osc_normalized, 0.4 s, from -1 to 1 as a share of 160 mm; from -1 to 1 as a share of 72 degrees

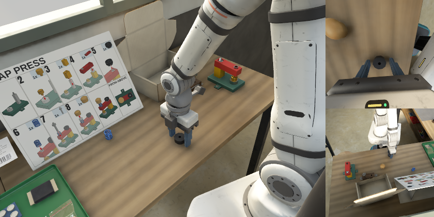R 354 135 20, 0 0 -100, -92 -40 0, 56. Camera -126 335 593, 72 -23 -65, -36 -93 -7

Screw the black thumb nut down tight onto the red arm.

[0.000, 0.003, -0.010, 0.000, 0.000, 0.000, -0.01]
